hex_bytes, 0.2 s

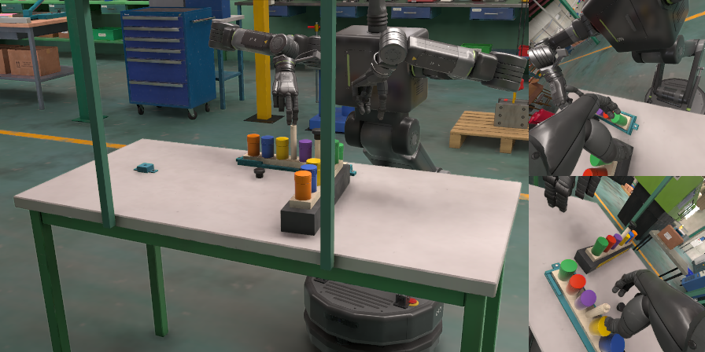R 68 472 1831, 0 100 0, 0 0 -100, 47, tips 14 16 124, 24 77 125, 6 78 125, -10 40 61, -22 39 56. L 290 430 1710, 0 100 0, 41 0 -91, 60, tips 15 -9 125, 24 -84 125, 6 -84 125, -10 -40 66, -22 -39 59. Base. Camera 632, -1 34 94, 100 3 0

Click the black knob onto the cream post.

73388B81980080080080880080080080380C8018008008008017FD80C8008078118008008008008008005ED800800800800800800800800800800800800800800800800800800
